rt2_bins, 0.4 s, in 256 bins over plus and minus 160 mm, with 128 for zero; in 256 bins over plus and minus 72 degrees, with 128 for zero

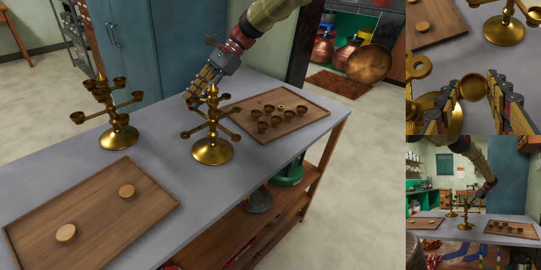R 785 -191 952, 22 65 -73, 95 -32 1, 40. Camera 260 232 1348, 59 -51 -63, -67 -74 -2

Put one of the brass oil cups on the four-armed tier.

0 128 128 124 128 128 128 159
